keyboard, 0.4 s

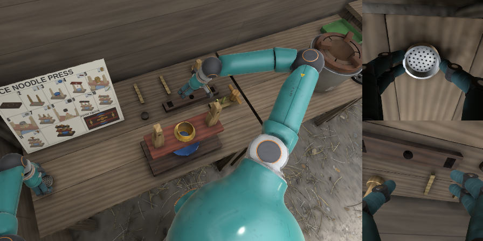R 119 872 593, -19 95 24, -77 1 -64, 81, tips 0 -50 145, 12 48 147, -12 49 147. L -453 997 205, 0 100 0, -41 0 91, 49, tips 0 33 145, 12 -33 147, -12 -33 147. Base. Camera 1020, 8 89 45, 100 -9 0

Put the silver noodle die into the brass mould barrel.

L> d26 r43 s1 k1 e3 x15 middle 0 1 0
